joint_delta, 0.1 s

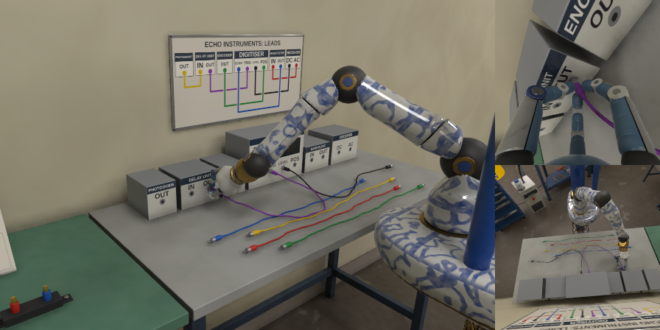R joints -21 56 20 88 63 -41 128, 697 294 917, 83 0 -56, -56 -1 -83, 13, tips 0 -13 144, 14 8 146, -12 7 145. Torso joints 567. Base. Camera -330 1025 1435, 72 -61 -33, -64 -77 2

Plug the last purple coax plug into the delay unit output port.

R509456510562479504523502t500499500i501501499m499501499
